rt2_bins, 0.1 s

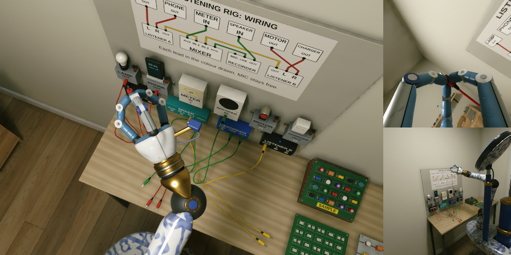R 439 130 710, 57 74 37, 23 30 -93, 7, tips 0 -9 132, 12 5 134, -12 6 134. Base. Camera 199 -93 1282, 35 13 -93, 38 -92 1

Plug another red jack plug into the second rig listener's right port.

0 128 128 128 128 128 128 255 128 128 128 128 128 128 128 128 128 128 128 128
